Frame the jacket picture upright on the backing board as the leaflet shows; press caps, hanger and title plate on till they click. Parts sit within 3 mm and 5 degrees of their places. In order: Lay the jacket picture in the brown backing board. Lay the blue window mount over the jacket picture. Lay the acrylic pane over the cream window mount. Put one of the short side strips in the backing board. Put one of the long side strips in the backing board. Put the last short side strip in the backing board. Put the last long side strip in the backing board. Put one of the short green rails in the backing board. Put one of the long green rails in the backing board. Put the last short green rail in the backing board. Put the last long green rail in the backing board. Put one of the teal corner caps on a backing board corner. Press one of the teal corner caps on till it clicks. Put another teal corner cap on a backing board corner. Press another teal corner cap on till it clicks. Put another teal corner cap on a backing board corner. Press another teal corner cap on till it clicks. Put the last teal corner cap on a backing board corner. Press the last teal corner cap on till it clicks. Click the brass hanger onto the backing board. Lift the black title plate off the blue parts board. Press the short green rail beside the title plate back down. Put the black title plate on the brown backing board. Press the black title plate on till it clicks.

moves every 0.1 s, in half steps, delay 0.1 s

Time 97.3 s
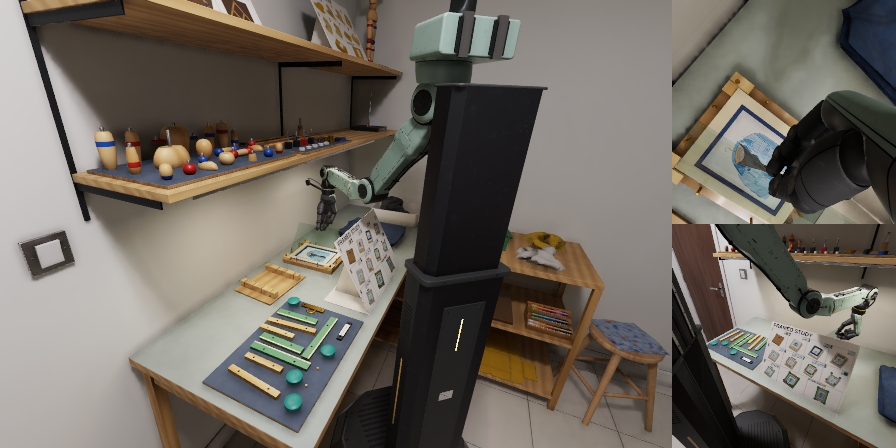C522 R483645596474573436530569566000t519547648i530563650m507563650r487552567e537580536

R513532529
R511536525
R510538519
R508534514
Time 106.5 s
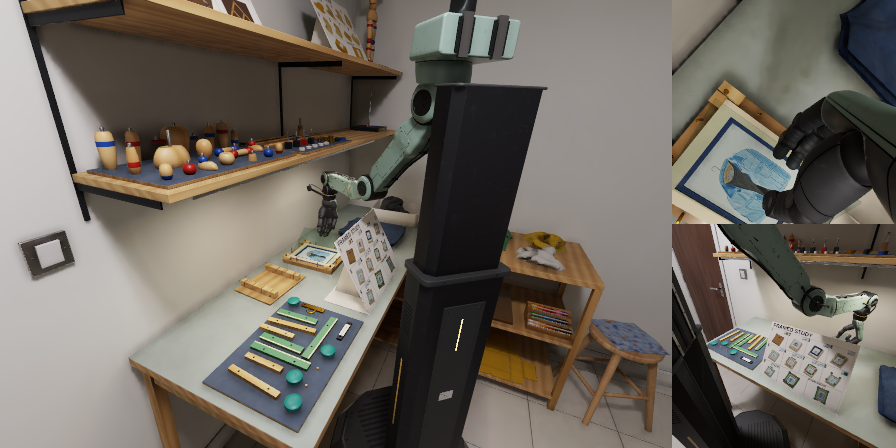C522 R485652600475576439531565569036t519531649i531586650m508586650r487549579e536578539

R498484492i500499500
R496480491i500498500m500498499
R497478494i500497500
R499478495i500498500
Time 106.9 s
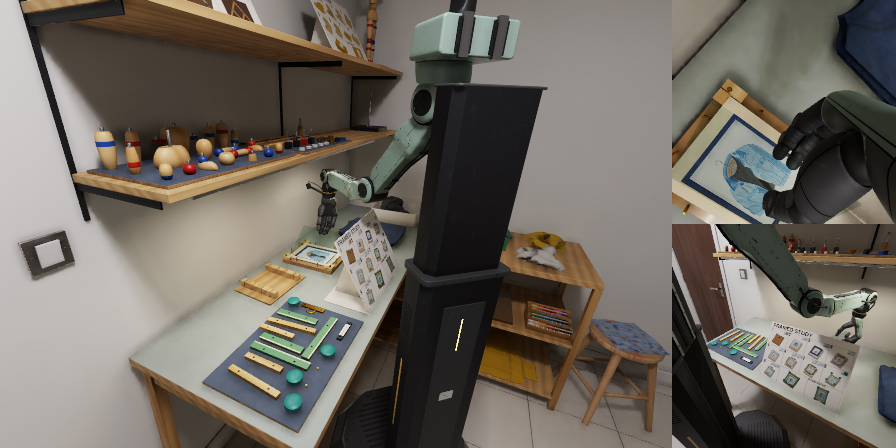C522 R484648599475576440531565569035t519531649i531585650m508585650r487549579e537579537

R499482495
R498486496m500501500
R499490497
hold
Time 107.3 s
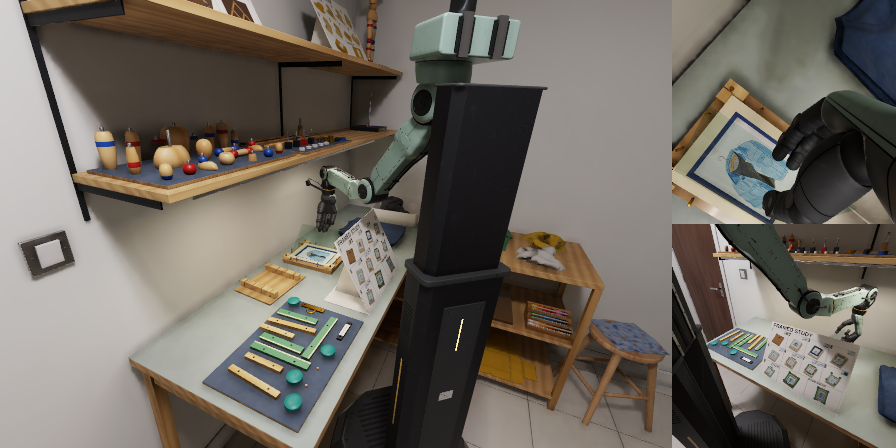C522 R484645598475576440531565569035t519531649i531584650m508585649r487549579e537580536

R500498500m500499500
hold
Rm500498500
Ri500499500
Ri497495500m497495501
Rm497495501
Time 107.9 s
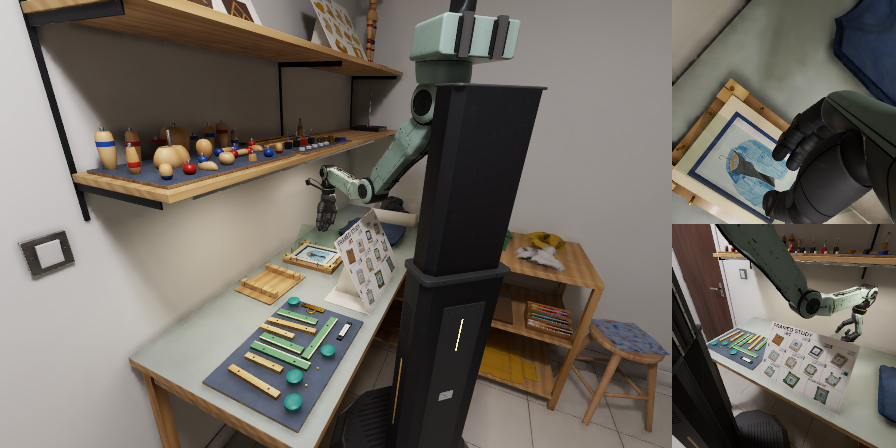C522 R484644598475576439531565569034t519531649i531584650m508584650r487549579e537580536

Ri498495500m497495501
Ri500495500m498495501
Ri500495500m500494500
Ri500495500m501493499
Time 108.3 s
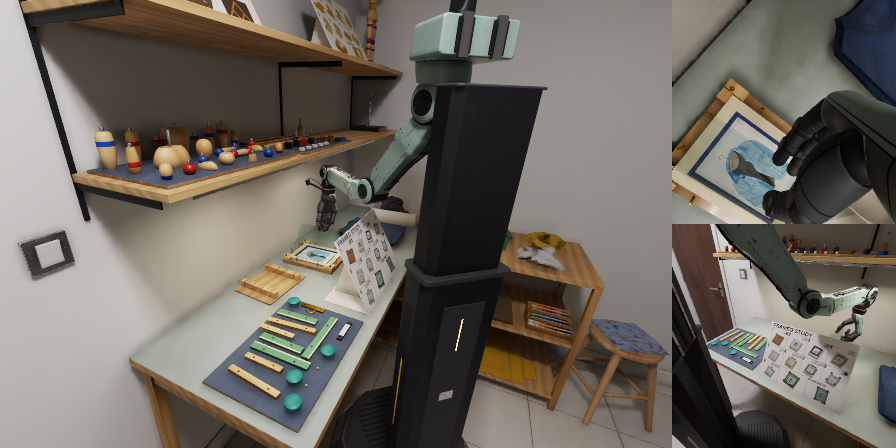C522 R484644598475576439531565569028t519531649i528578650m504578651r487549579e537580536

Ri500495500m501492498
Ri500495500m501492497
Ri499495500m500491497
Ri499494499m500492497
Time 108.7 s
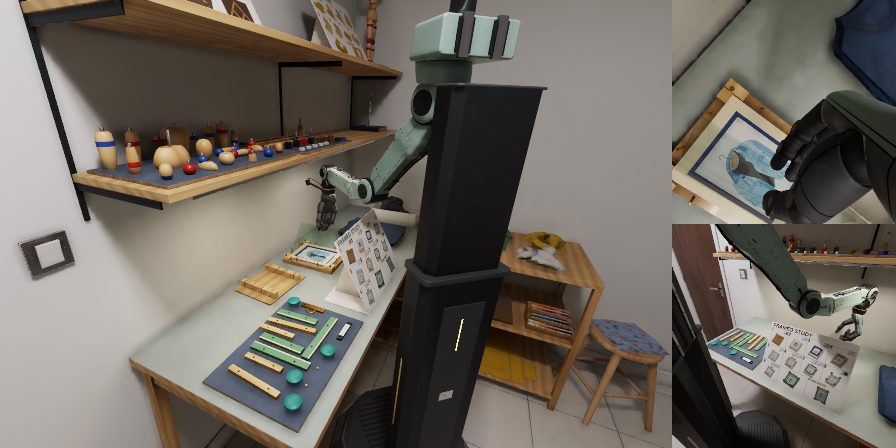C522 R484644598475576439531565569021t519531649i528571650m505569650r487549579e537580536

Ri499493498m500492497
Rm500493498
Rm501495499
Rm501499500
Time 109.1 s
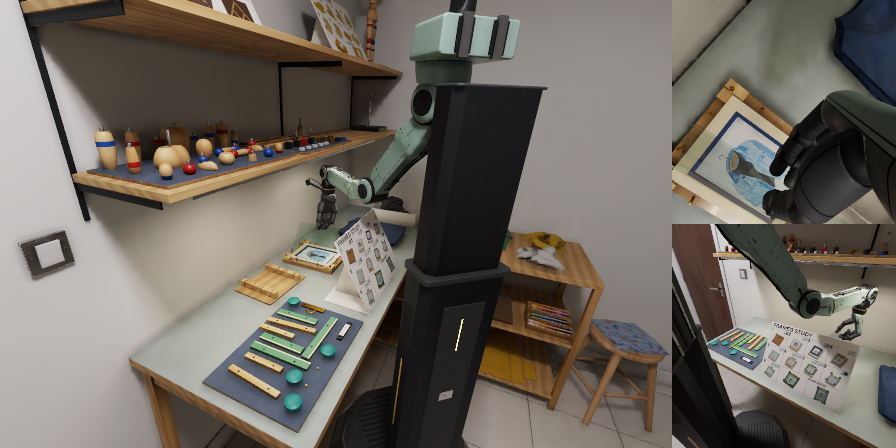C522 R484644598475576439531565569012t519531649i527564648m505560646r487549579e537580536

Rm501504502
Rt500506500i504503502m502505503
Rt500509500i504501502m502502503
Rt500508500i503499501m501503501
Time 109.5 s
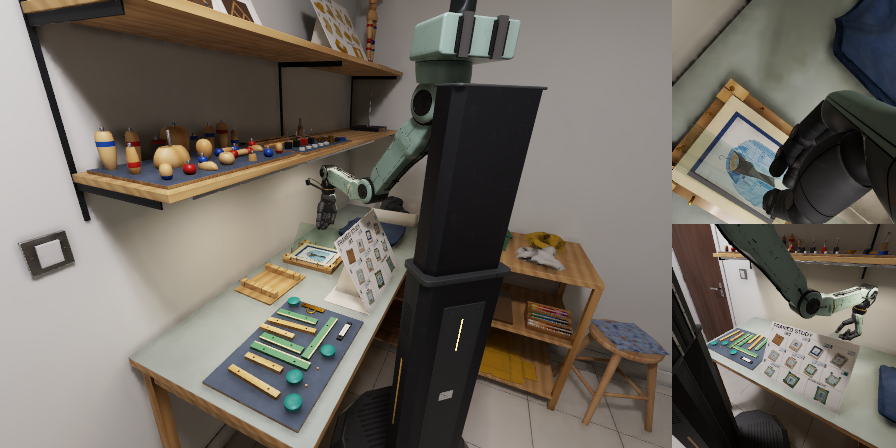C522 R484644598475576439531565569012t519532649i528564649m507562648r487549579e537580536

Rt500507500i501496500
Rt500506500m500502500
Rt500506500i500499500
Rt500506500
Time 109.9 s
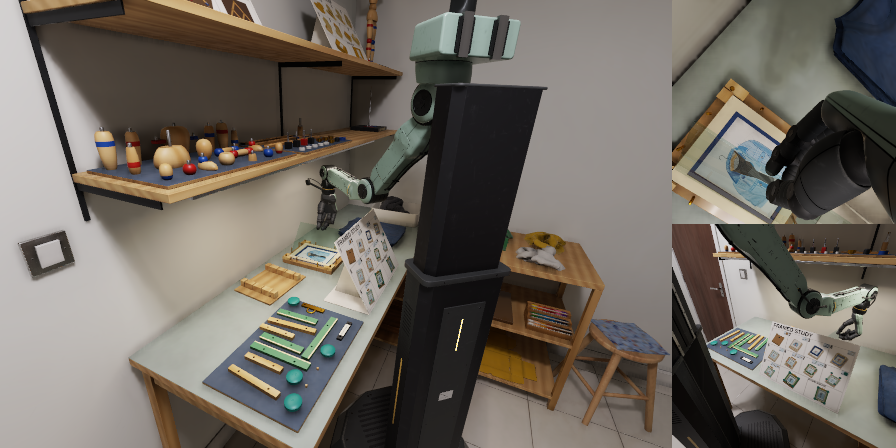C522 R484644598475576439531565569003t519542649i531563650m508565650r487549579e537580536

Rt501507498i499495498m500497499
Rt502515494i497489496m500493496r500500497
Rt503523490i496484494m499489494
Rr500500496
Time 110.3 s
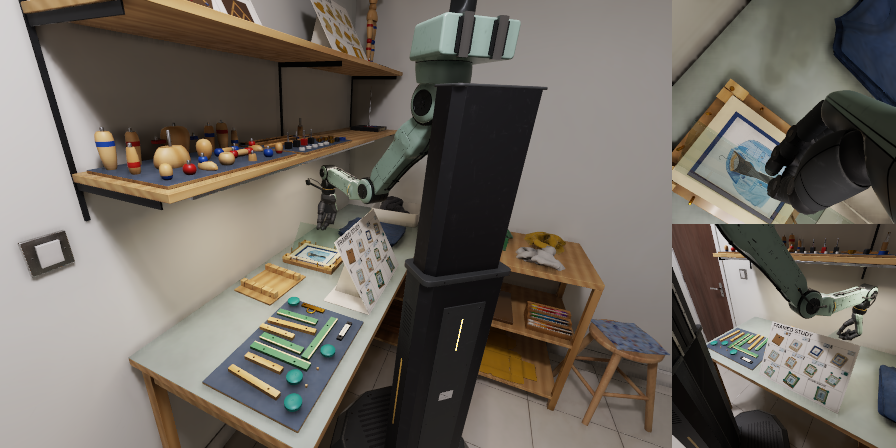C522 R484644598475576439531565569000t519545649i531563650m508564649r487549579e537580536

Rt503523491r500500497
Rr500500497
Rr500500497
hold
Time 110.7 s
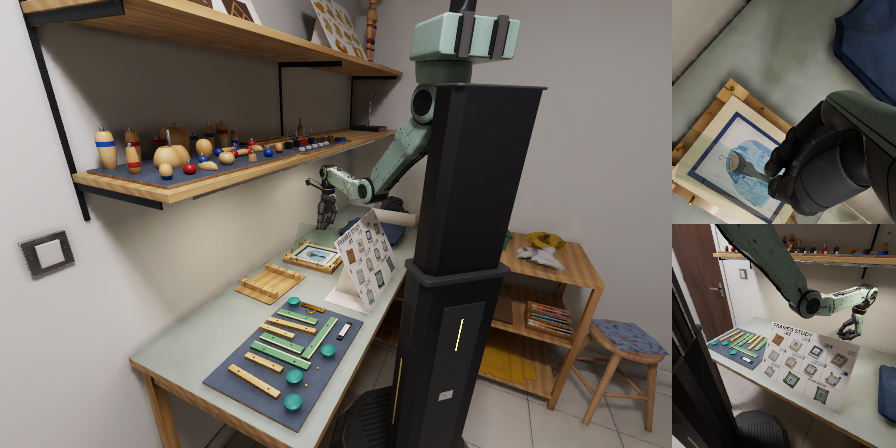C522 R484644598475576439531565569000t519546648i532561650m508563649r487549574e537580536

Rr500501497
hold
R500498500t503524491r500501497
R500494500
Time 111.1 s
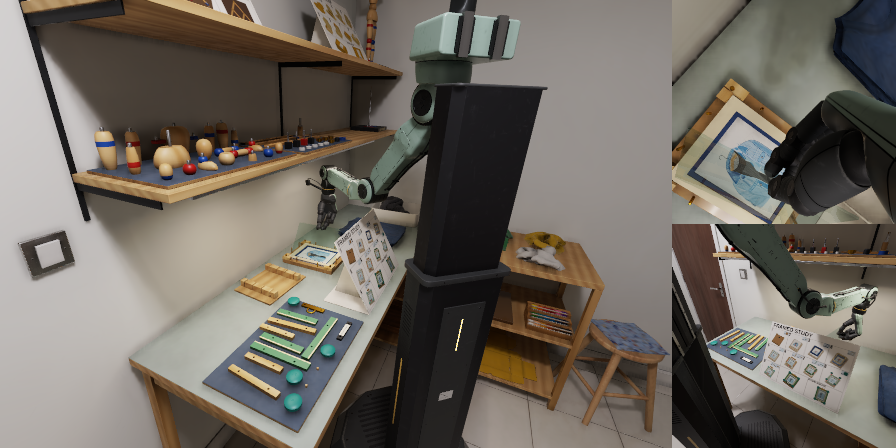C522 R484644598476576439531565569000t519546648i532561650m508563649r487550570e537580536

R500488500r500501498
R499484497500502500500
R499482495500504500500
R498486492501508498500
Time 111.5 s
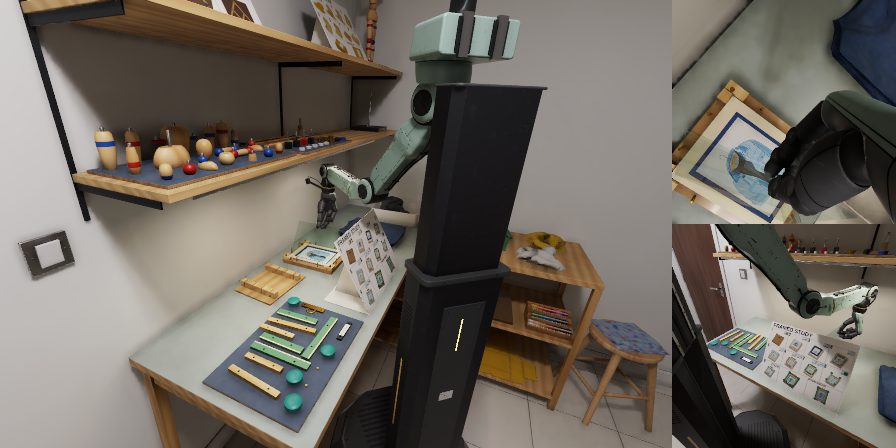C522 R484642598475576440532565569000t519545648i532560650m508563649r487551568e537580536

R497492489501510498500
R495496488500510500500
R496498491500508500500
R497498494501506498500
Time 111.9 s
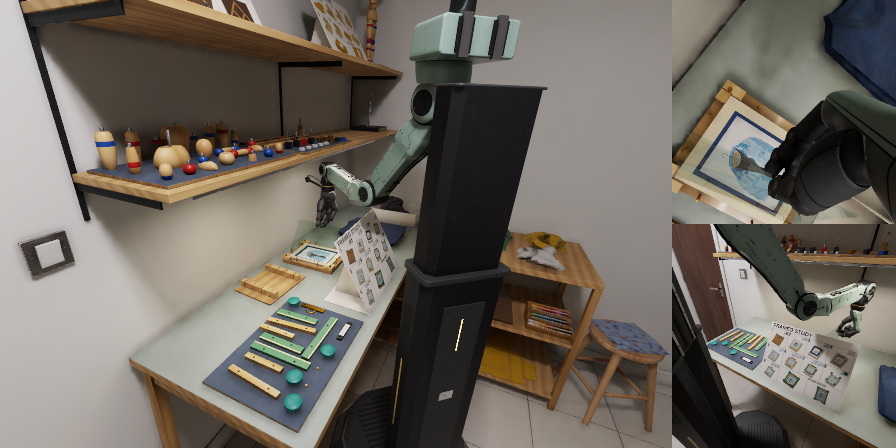C522 R483640596472577443537564567000t519545648i532560650m508563649r487551568e537582533

R498498496
hold
R500500500497500501500
hold
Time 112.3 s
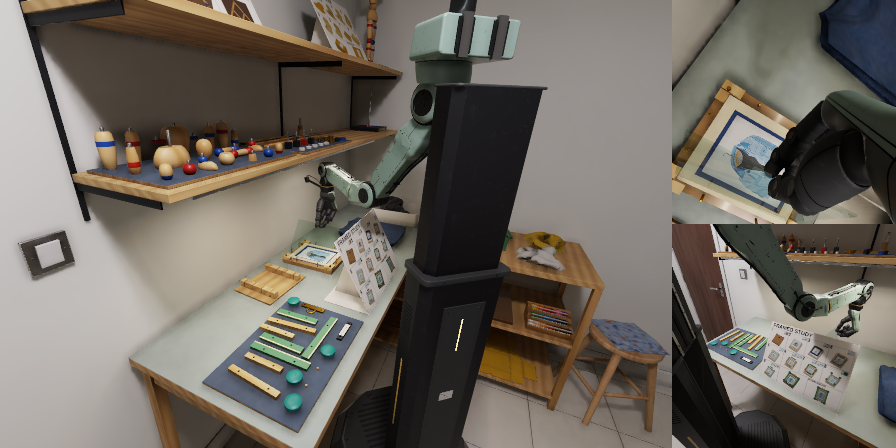C522 R482640595471577444539563567000t519545648i532560650m508563649r487551568e537583532

hold
R502502501497502498500
R502508501492502498500
R502512501492502498500
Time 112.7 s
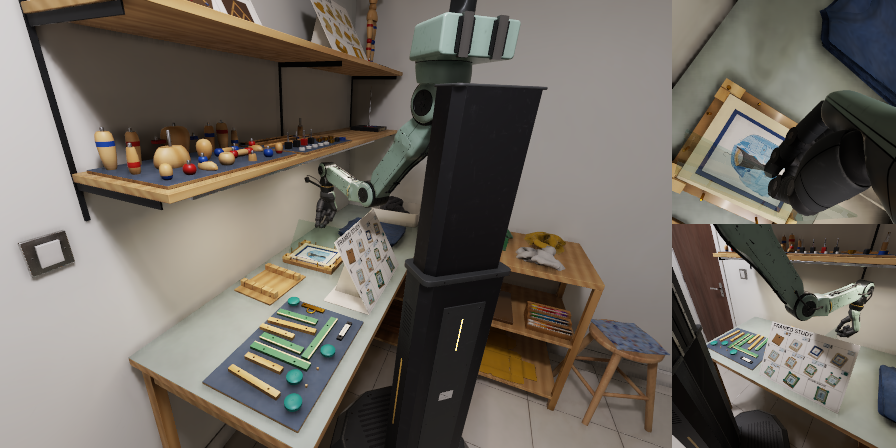C522 R482640595471576443540564565000t519545648i532560650m508563649r487551568e537582533

R502514501
R502510501
R502508501
R504512509t504524490i495486494m499491496r500501499
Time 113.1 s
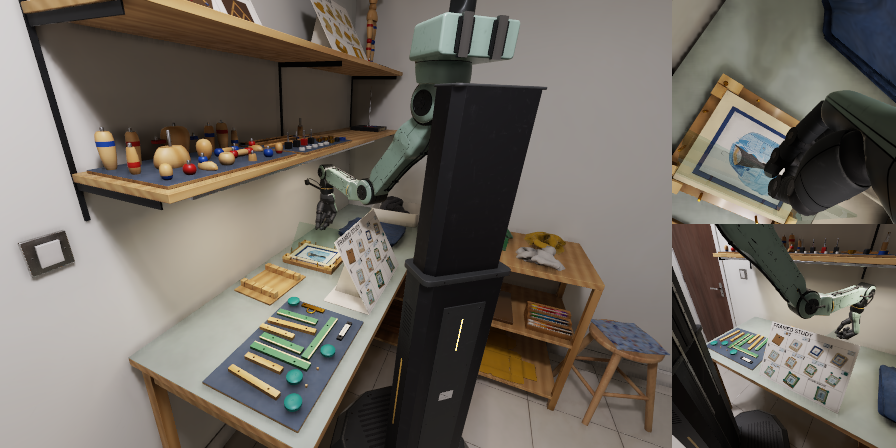C522 R483643595471575440541566563000t519545648i532560650m508563649r487551568e536580535

R508518518
R512526523
R513532526
R512536523
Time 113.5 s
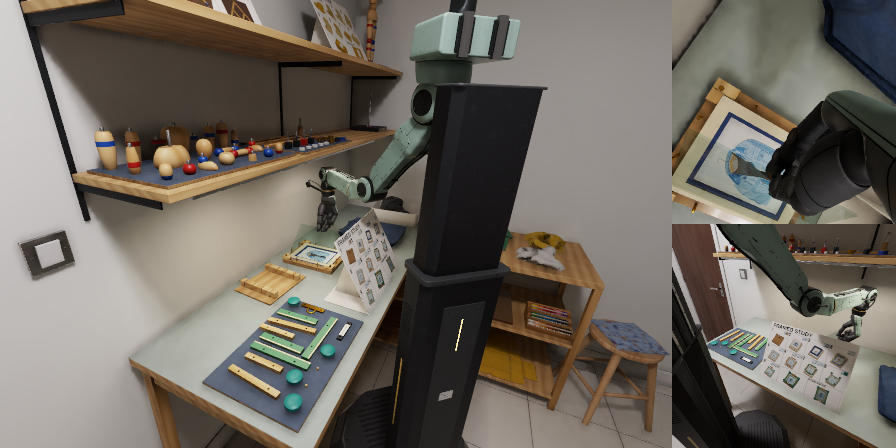C522 R484647598471575440541566562000t518546648i530561650m507564649r487552567e536578537

R511538518500500500500
R506534513
R504526509
R501514505
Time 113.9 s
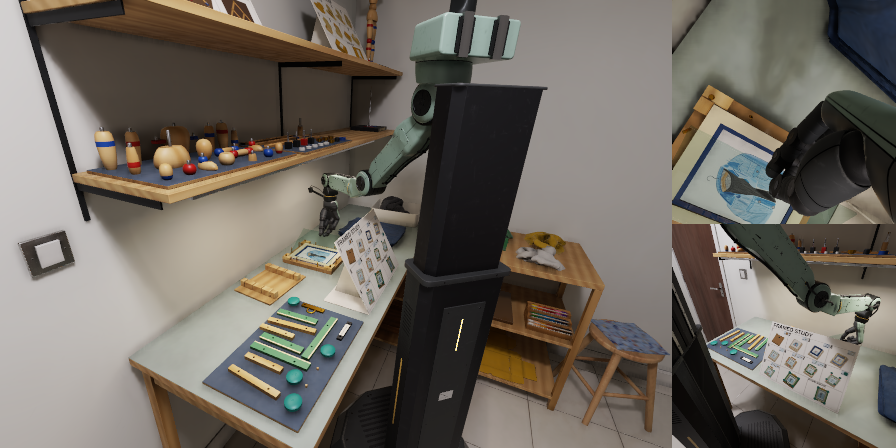C522 R486655602471574439541567562000t518547648i530561650m507564650r487552567e535574543

hold
hold
hold
hold
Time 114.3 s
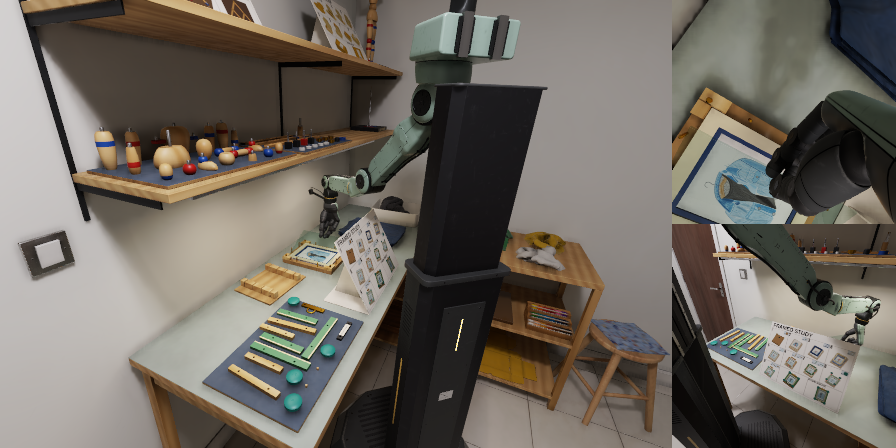C522 R486657603471574439541567562000t518547648i530562650m507565650r487552567e535573544

R498504496t502511496i499492497m500494497
R496508495t500499500i500499500m500499500
R496510495504500498500i500501500m500501500
R496512495509500496500
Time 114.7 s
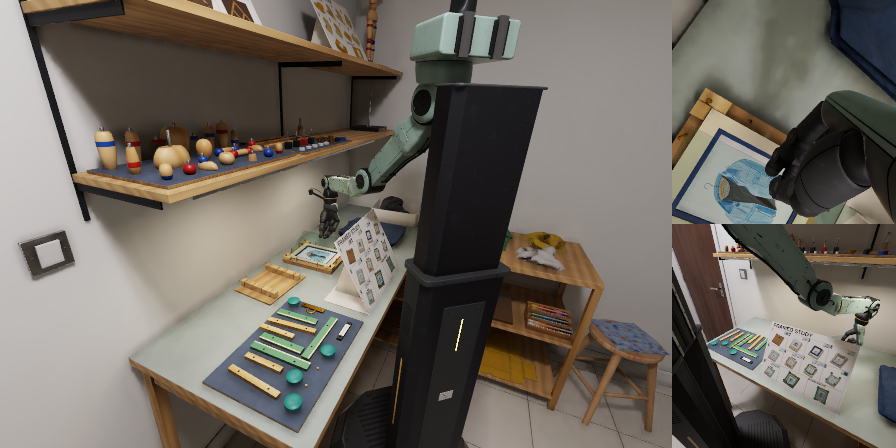C522 R486658603471575440541566563000t518546648i531563651m508566650r487552567e535573544

R498514496511498497500t500499500i499501499m500501499
R498516496511496497500i500504501
R498520496511494497500t501496500i499499497m500505500r500500501
R499524497511494497500t502491500i500510497m500508500r500498506
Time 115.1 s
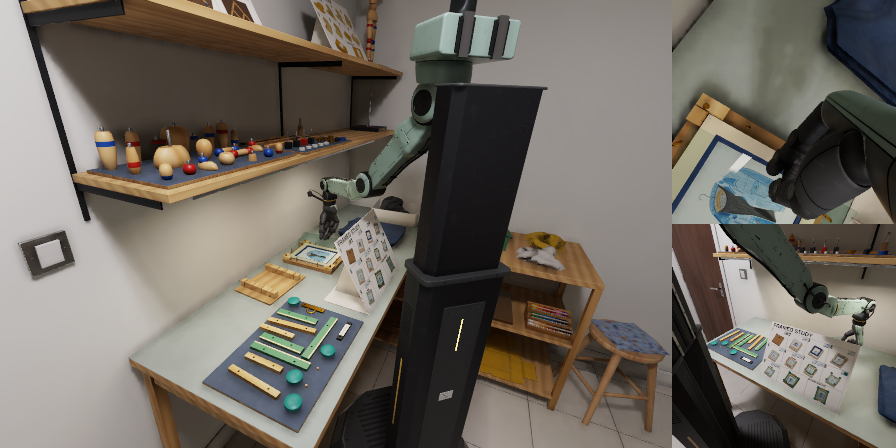C522 R487661604474580446542560568004t518543648i530565652m508567650r487552567e535575541

R498526499513494498500t502486500i501517497m500510500
R500526500513494498500t501486500i500522497m500511500r500499506
R501526498513494498500t500493501i500521498r500499506
R501526498511496497500t500500501i500505501m501504500r500499506
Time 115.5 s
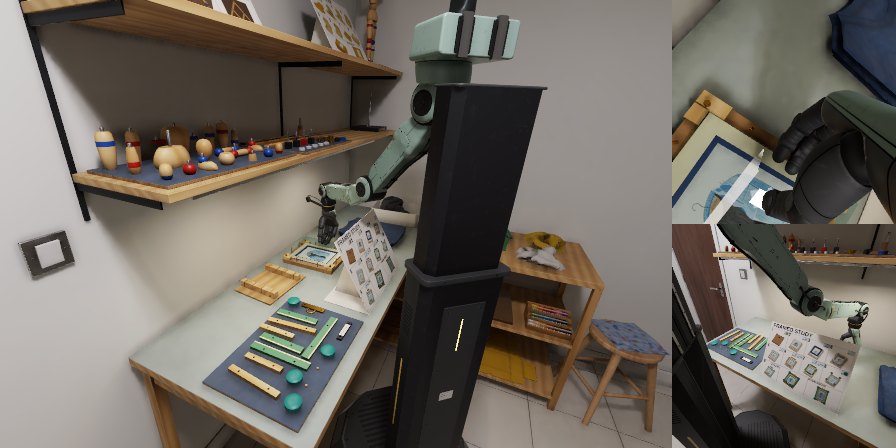C522 R487667604478585452539553575035t520528648i530584647m508580650r487550574e535578537

R501518503507496500500i501495503r500499504
R503512506503494502500
R507508508i500495501
R507510508i500497500
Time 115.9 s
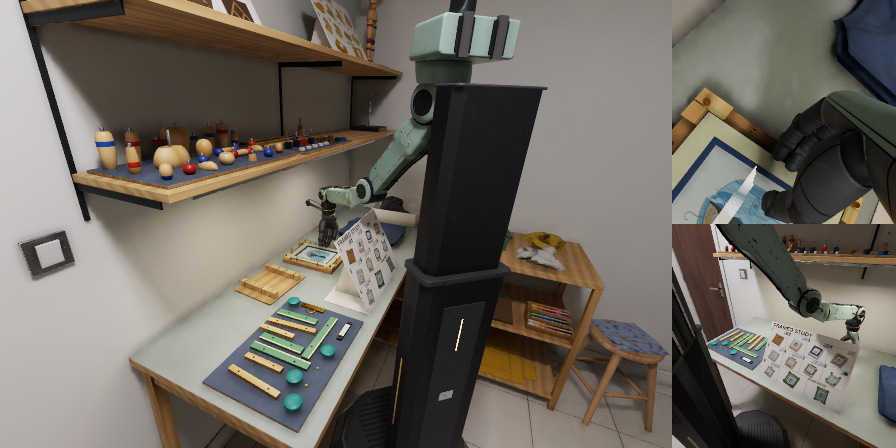C522 R487671605479587455536550579033t520530649i531583650m509582649r487549579e535579535

R507508511
R508504514
R507500516m500505502
R505496515m499501500
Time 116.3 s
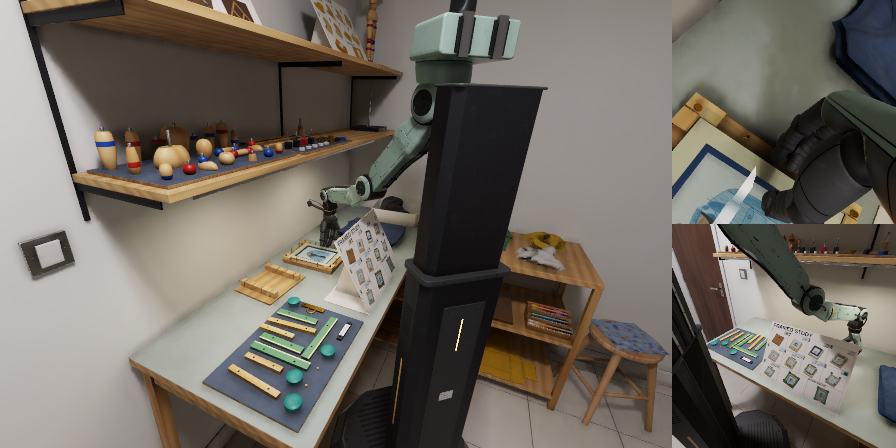C522 R489672608479587454536550579033t520530649i531581650m509582650r487549579e535577538

R502488508m500499500
R500482500
R496486491m500499500
R495496485
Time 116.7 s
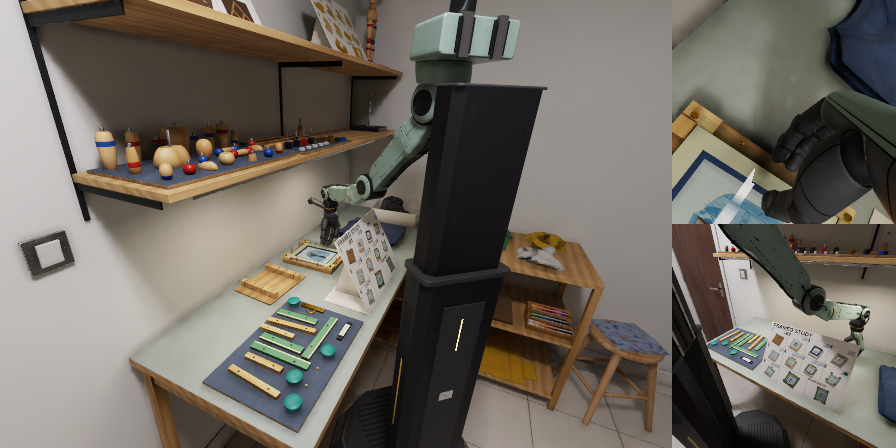C522 R489669609479587455536550579033t520530649i531581650m509582650r487549579e535577539

R495508488
R497514494
R496510495
R497506494i500501500
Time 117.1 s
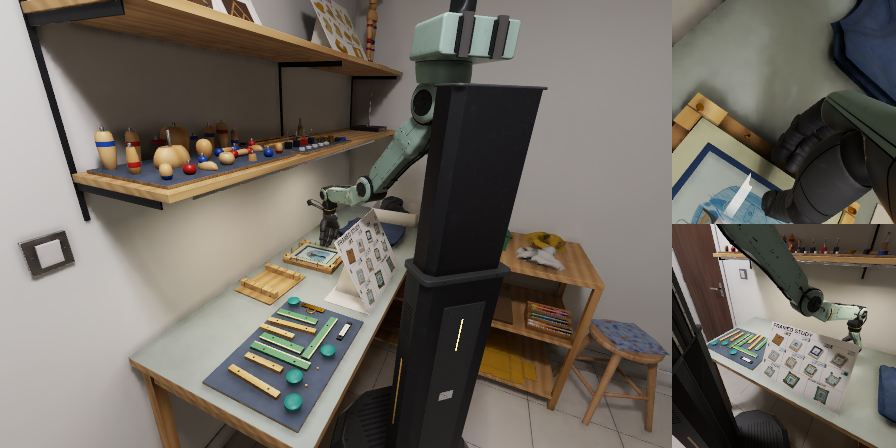C522 R488671606479587455536550579032t520530649i531581650m508582650r487549579e536578537

R497502494
R497500494
hold
R500498500i500499500
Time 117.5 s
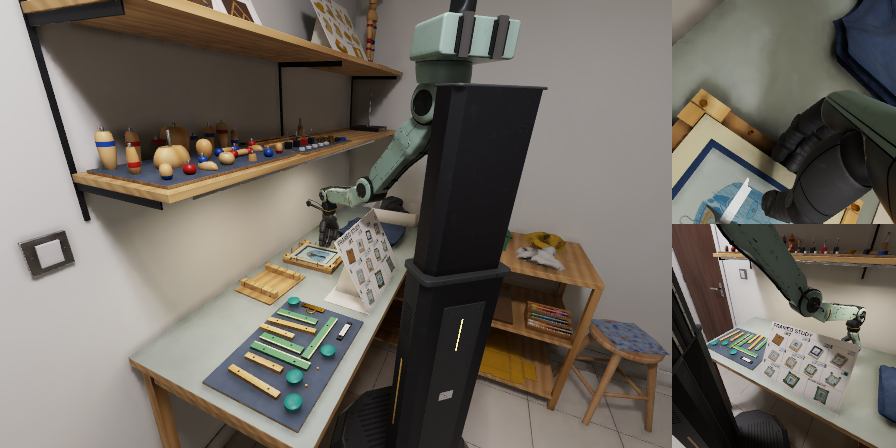C522 R488671605479587455536550579034t520530649i531583650m508583650r487549579e535579536

R501488505
R506476510
R506460510
R503452506
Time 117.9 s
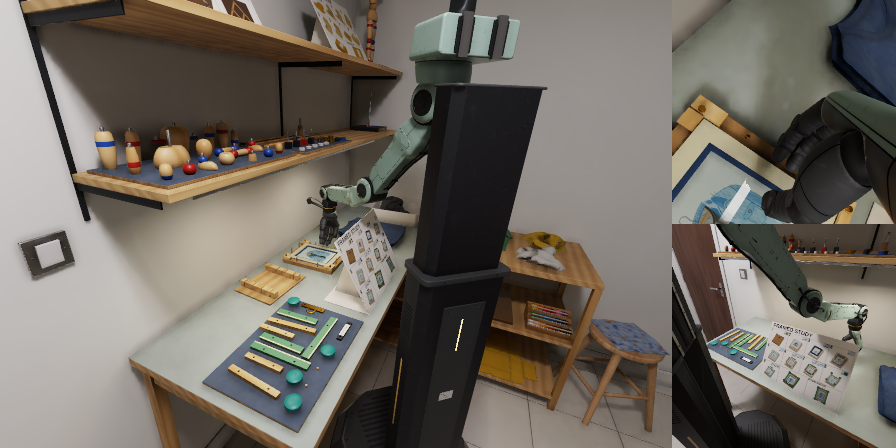C522 R488667607479587455536550579033t520530649i531582650m508582650r487549579e536579536

R500454500
R499460495
R499476495
hold
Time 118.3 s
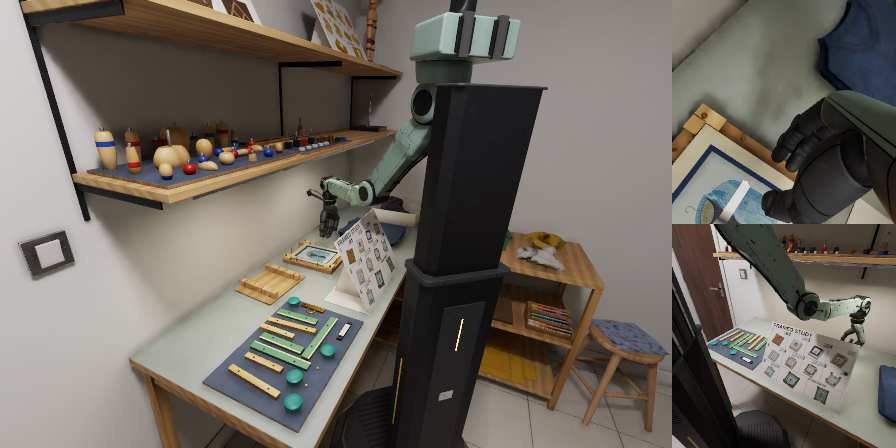C522 R488658607479587455536549579033t520530649i531581650m508582650r487549579e537581534

hold
hold
R495498488501494498500t500503500i500499500m500498500
R493494473503486499500i500499500m500499500
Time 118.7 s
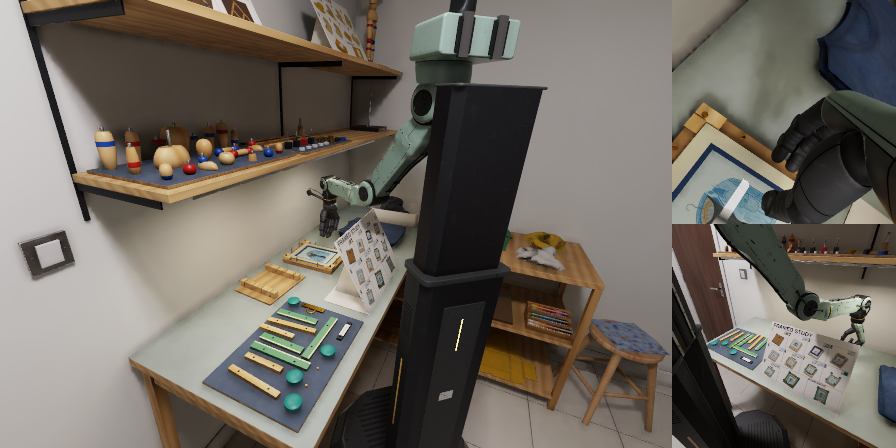C522 R488657606480587455536550579032t520530649i531581650m508582650r487549579e537581534

R489492455503478499500t500506499i500498500m500498500r500500499
R487490442503470499500t500502500i500499500r500500501
R483490425505462499500t500501500r500500501
R479488412505456499500t500504499i500498499m500498499r500500499
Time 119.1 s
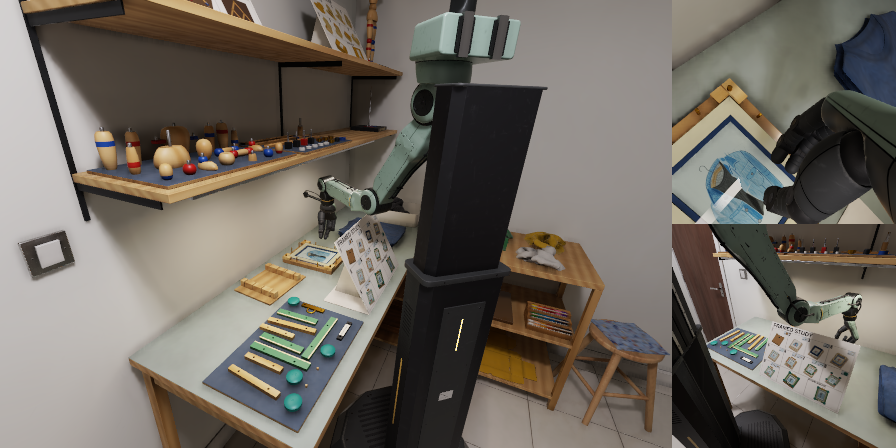C522 R486656595489588455520547586026t520535649i531580650m508580650r487549579e539587526

R475488395507450500500t499500500i500500501m500499500r500499500
R472488384506444501500t500499500i500499500m500499500r500500501
R471492379506440501500r500500501
R472494377506440501500
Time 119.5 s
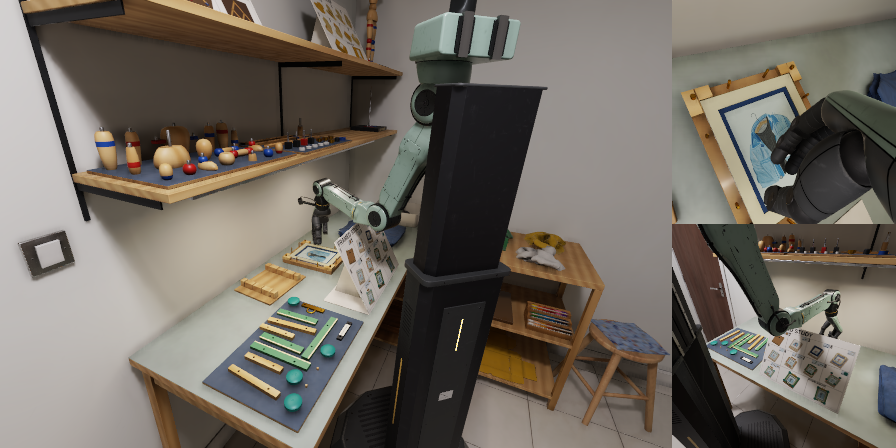C522 R481653572507591460485540590024t519535649i531579650m508578650r487548580e545596508

R472498377505442503500t500499500
R472502377504442505500
R472506377504442505500
R472506377503442506500
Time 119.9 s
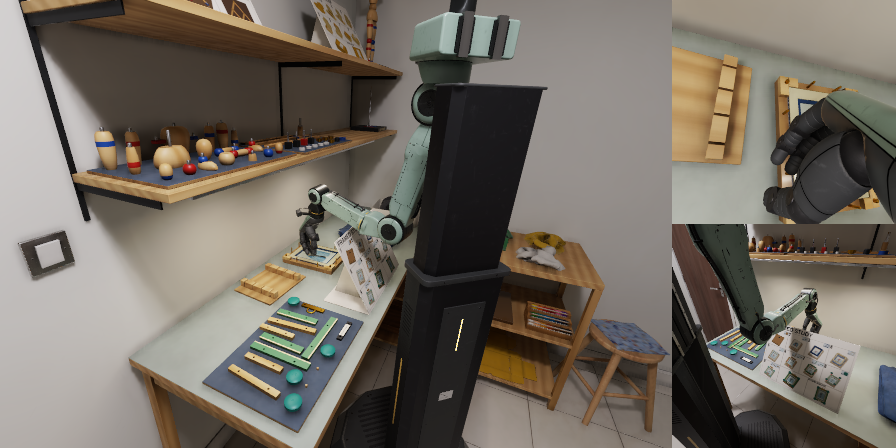C522 R476653546521594472446535577025t520534649i531578650m508578650r487548580e553601493

R472508377503442506500
R472512377502442508500
R472514377502442508500
R473514378501444510500
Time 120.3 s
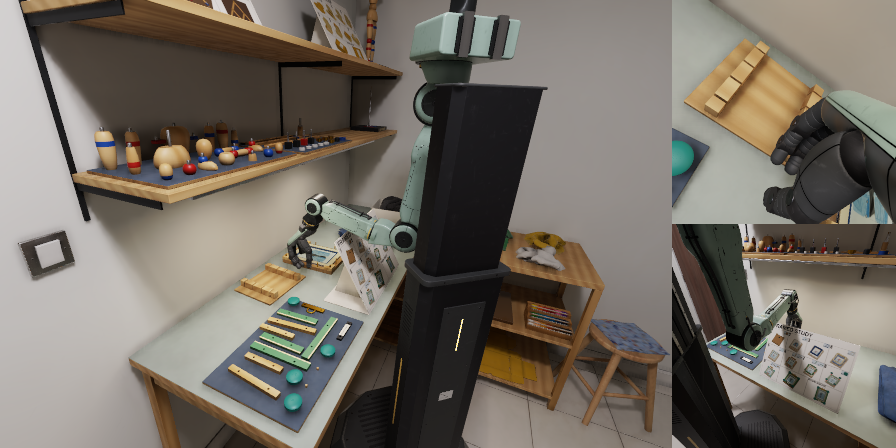C522 R471655519526596487416529546025t520534649i531578650m508578650r487548580e561603484

R475514379499444509500
R476514378498444508500
R474514377497442510500
R473514378497442510500
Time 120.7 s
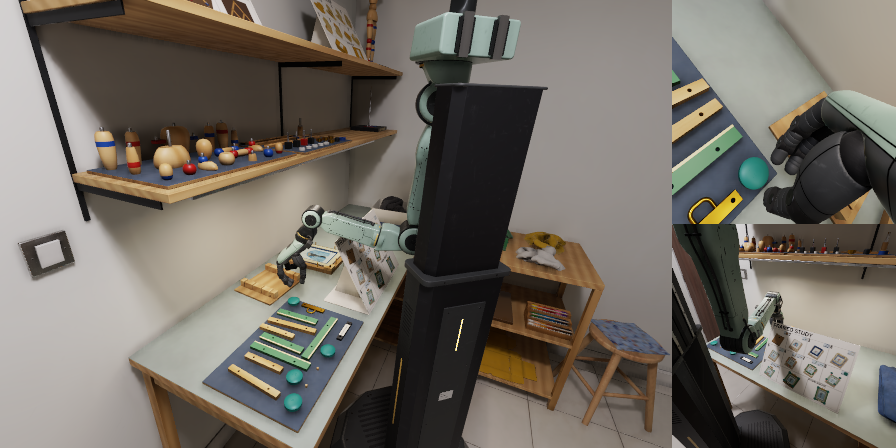C522 R465658493523597500403523507025t520534649i531578650m508578650r487548580e566603481

R475514379496444511500
R475514379494444510500
R475514379492444509500
R474514381492444509500
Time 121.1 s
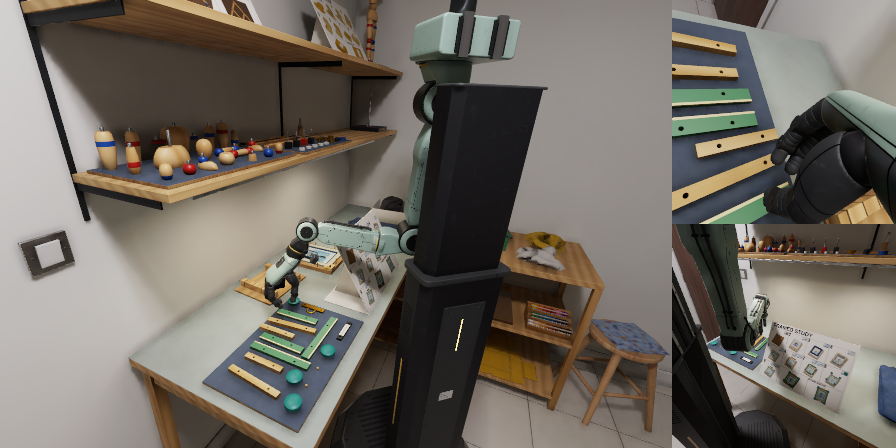C522 R460661467515599507408516464025t520534649i531578650m508578650r487548580e564603480

R476514386492444509500
R478510390491448508500
R478506397489452507500
R481504408489456507500
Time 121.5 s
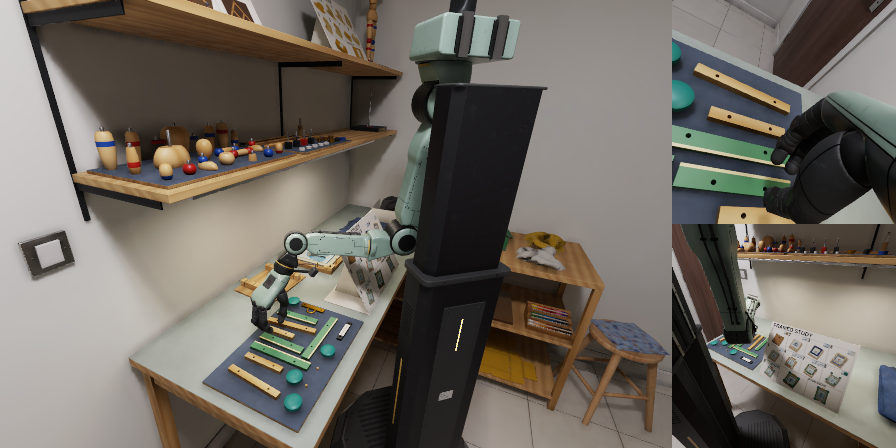C522 R455664442506600507430509430025t520534649i531578650m508578650r487548580e555602478

R483506421490462506500
R485510434491468504500
R488518449494476503500
R491524464494484503500
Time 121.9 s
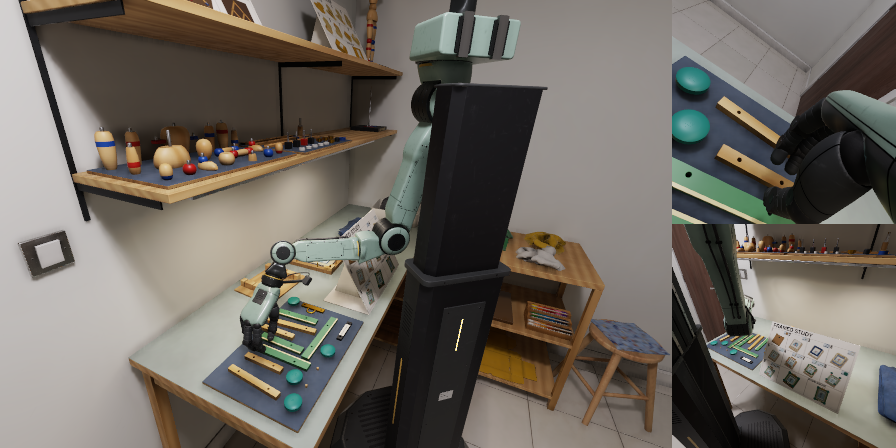C522 R451666425501600502451503413025t520534649i531578650m508578650r487548580e545600474

R494524478495490501500
R498520492
R499512497
R500504500
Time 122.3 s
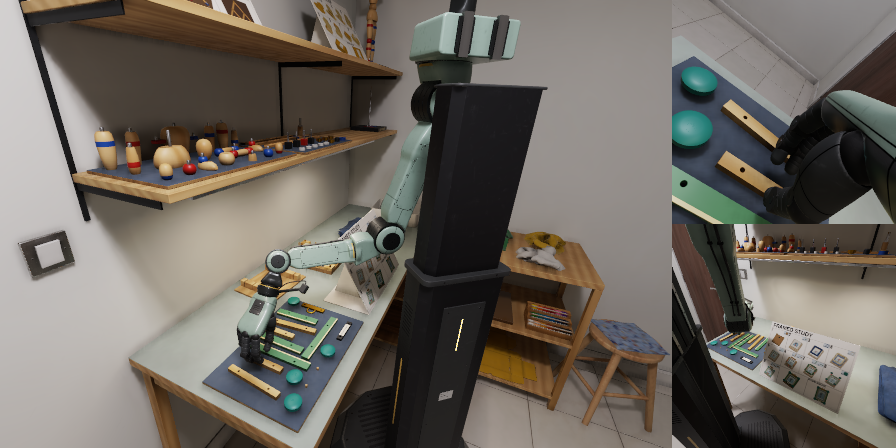C522 R451671421500600500457501410025t520534649i531578650m508578650r487548580e541598472

hold
hold
R500514500
R501526498499500502500
R501526498
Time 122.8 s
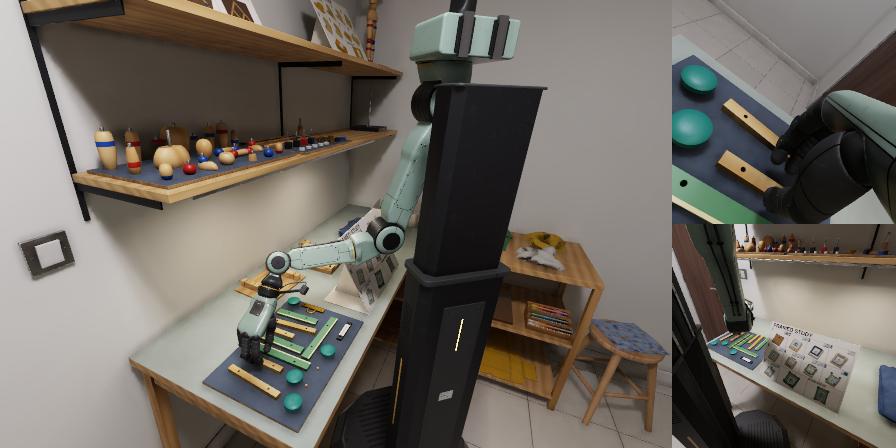C522 R451672421500600500457500410025t520534649i531578650m508578650r487548580e541598472

R502522501
R500516500
R500508500
hold
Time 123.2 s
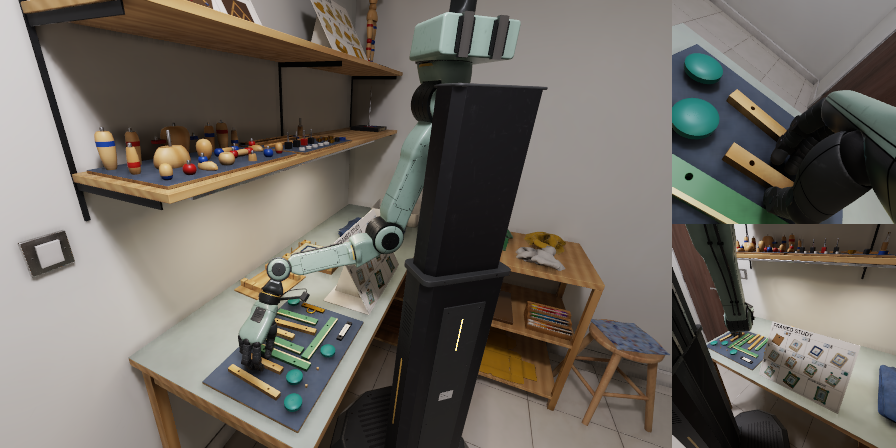C522 R451677421500600500457500410025t520534649i531578650m508578650r487548580e540598472

hold
R502504501t500501500m500499500
Rt500505500i500496500m500495500
R500502500
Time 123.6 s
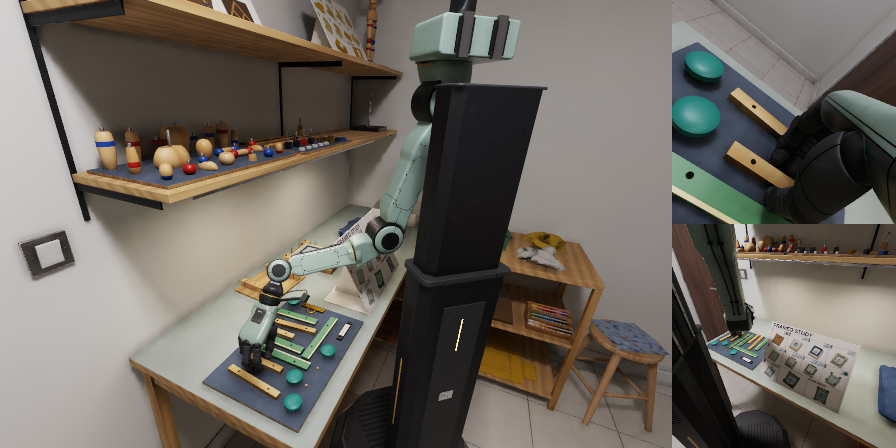C522 R451678421500600500457499410024t520534649i531578650m508578650r487548580e540598472

Rt500504500i500496500m500495500
Rt500505500i500496500m500495500
Rt499500500i500496500m501500500
Ri500498501m500501500
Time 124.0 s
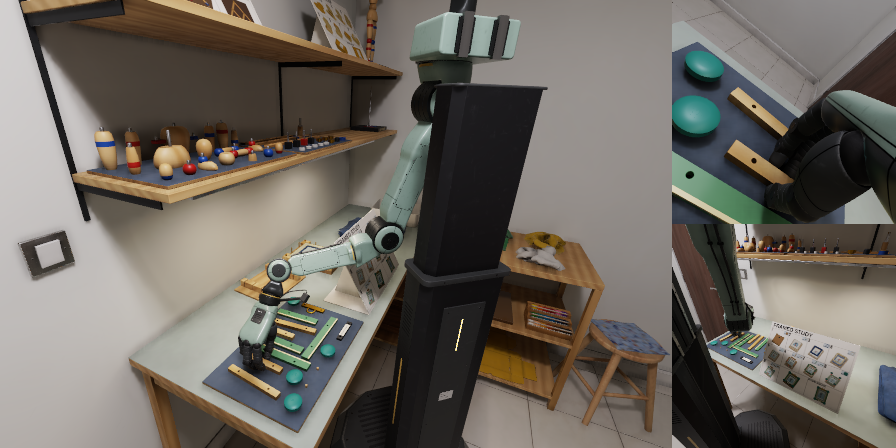C522 R451678421500600500457500410016t520538649i531573650m508572650r487548580e540598472

Rt500505499i500499500m500497499r500500499
Rt501510497i499498498m499495498r500500496
hold
R500500500i499496499m500495499r500500496
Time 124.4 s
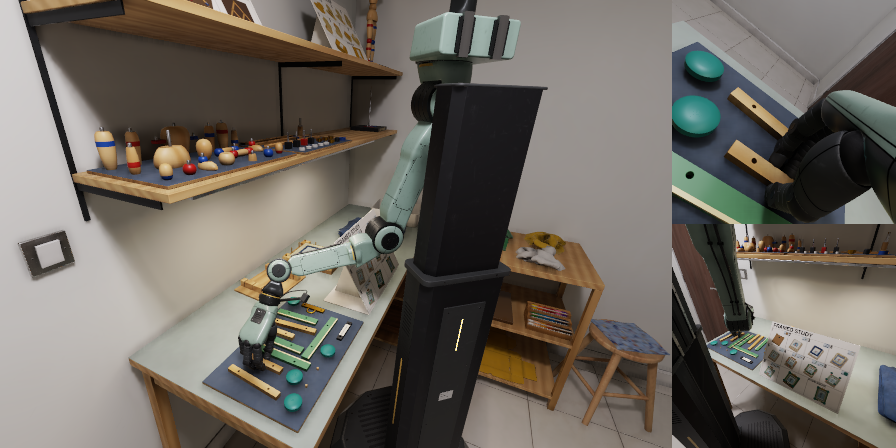C522 R451678421500600500457500410015t520539649i531573650m508572650r487548577e540598472

R500488500t500508498r500500497
R501474503r500500497
R501460510500502500500r500500497
R501450522500504500500r500501497
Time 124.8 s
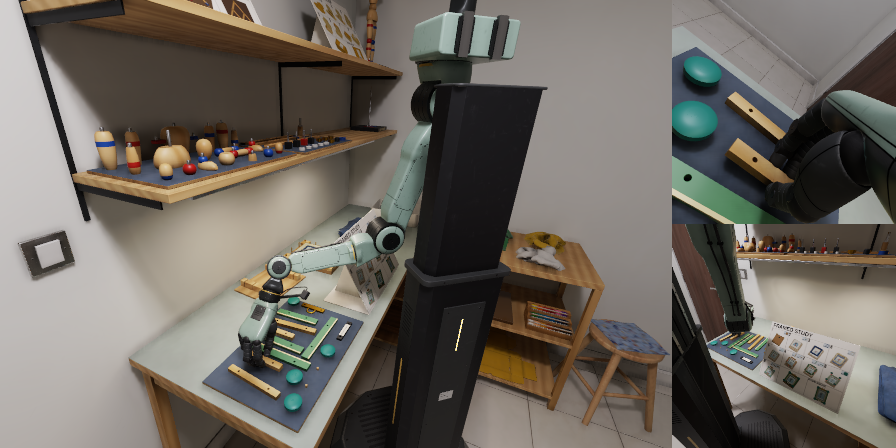C522 R451674422500600500457499410014t520539648i530573650m509572651r487548573e541598472

R500446544500510500500
R501448565501516498500r500501497
R501450586501522498500
R502454600501524498500
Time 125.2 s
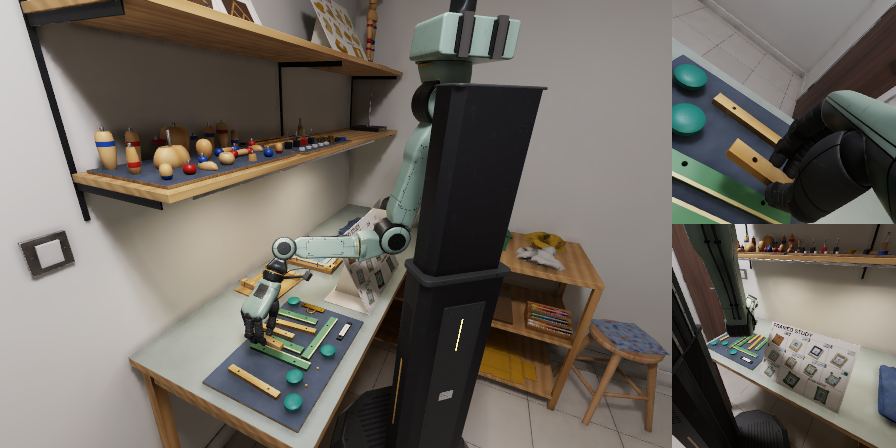C522 R451662433499600500448499414014t520539649i530573650m509572651r487550570e546600476

R502458608501526498500r500502498
R501464609501528498500
R501470614501528498500
R502472617503528499500
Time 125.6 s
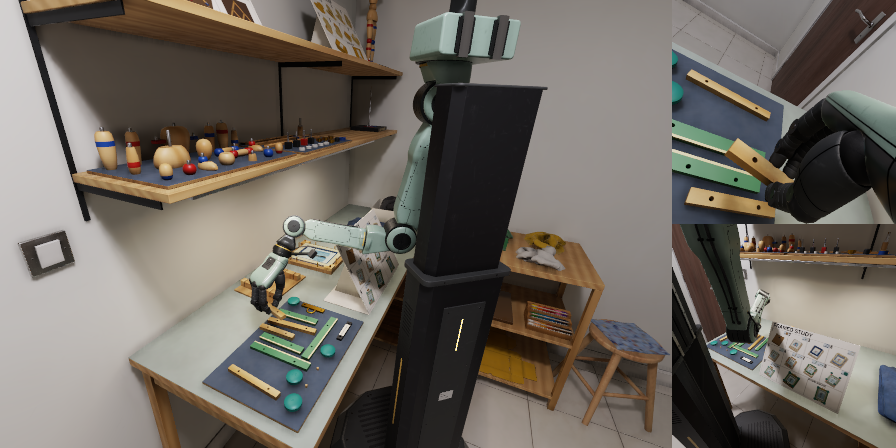C522 R451653457499600499432499427014t520539649i530573650m509572651r487552567e554602480

R502478617503528499500
R502480617501530498500
R501484618501530498500
R501486618503528499500
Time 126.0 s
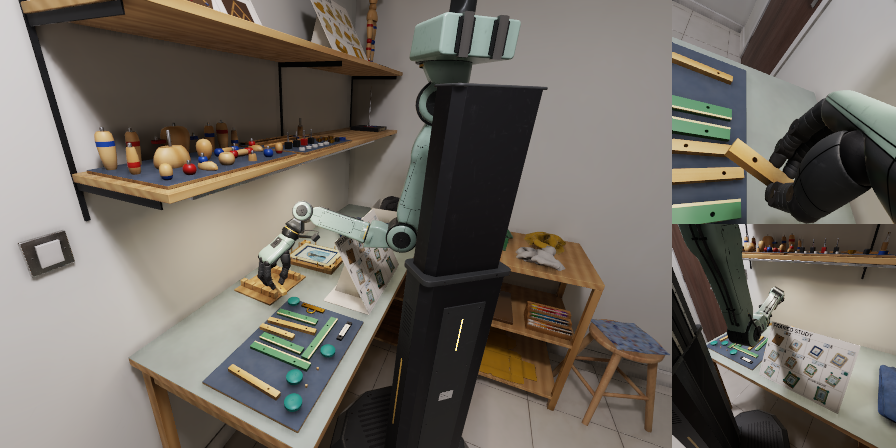C522 R451648482499600499417499444014t520539649i530573650m509572651r487552567e557602483

R501488618503528499500
R500490620503528499500
R500492620501528498500
R500492620502528497500
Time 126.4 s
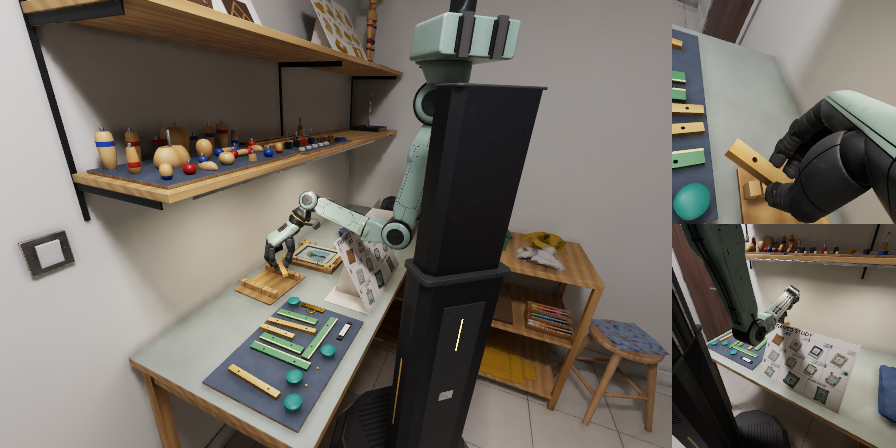C522 R451646508499600499407499462014t520539649i530573650m509572651r487552567e555602487

R500492620504528498500
R498492619503528499500
R498492619501528498500
R500494620501528498500
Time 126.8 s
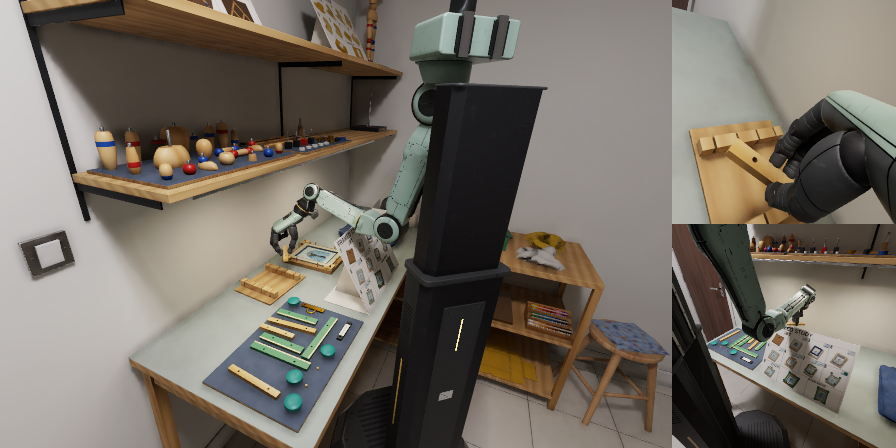C522 R451644534500600499402500483014t520539649i530573650m509572651r487552567e550600494

R502498621501528498500
R503502619501528498500
R501510618503528499500
R502518617503530499500m499495497
